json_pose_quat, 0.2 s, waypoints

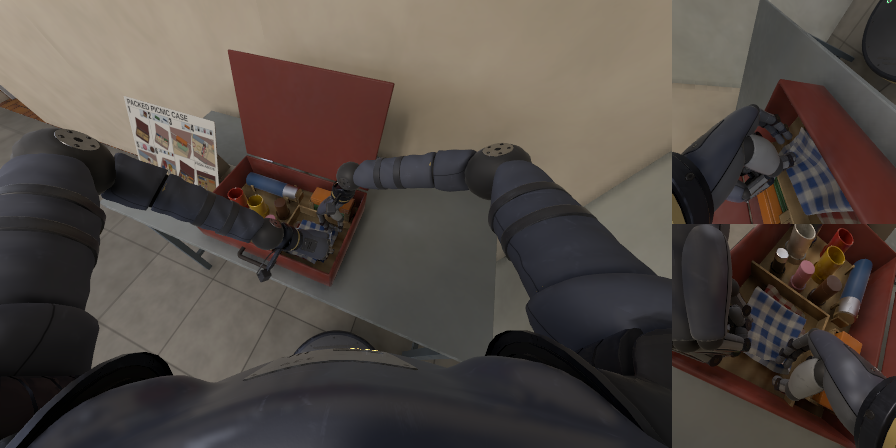R 504 -21 82, -27 -27 -92, 39 84 -37, 19, tips 15 30 124, 23 64 125, 6 64 125, -10 40 66, -21 39 60. L 431 38 90, 52 -6 -85, 35 92 15, 20, tips 15 -29 124, 24 -64 125, 6 -65 125, -10 -40 66, -21 -39 60. Base. Head -3 58. Camera 119 -3 726, 53 -3 -85, -5 -100 0
{"right": {"position": [0.504, -0.021, 0.082], "rotation": [0.104, -0.225, -0.954, 0.167], "gripper": 0.019, "thumb": [0.015, 0.030, 0.124], "index": [0.023, 0.064, 0.125], "middle": [0.006, 0.064, 0.125], "ring": [-0.010, 0.040, 0.066], "little": [-0.021, 0.039, 0.060]}, "left": {"position": [0.431, 0.038, 0.090], "rotation": [0.271, 0.193, 0.943, 0.025], "gripper": 0.020, "thumb": [0.015, -0.029, 0.124], "index": [0.024, -0.064, 0.125], "middle": [0.006, -0.065, 0.125], "ring": [-0.010, -0.040, 0.066], "little": [-0.021, -0.039, 0.060]}, "base": [0.000, 0.000, 0.000], "head": [-0.053, 1.013]}

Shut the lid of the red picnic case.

{"right": {"position": [0.503, -0.020, 0.095], "rotation": [0.103, -0.227, -0.955, 0.161], "index": [0.023, 0.063, 0.126], "middle": [0.006, 0.065, 0.126], "little": [-0.021, 0.039, 0.059]}, "left": {"position": [0.429, 0.038, 0.103], "rotation": [0.268, 0.201, 0.942, 0.003], "index": [0.023, -0.065, 0.125], "little": [-0.021, -0.039, 0.059]}, "head": [-0.053, 1.011]}
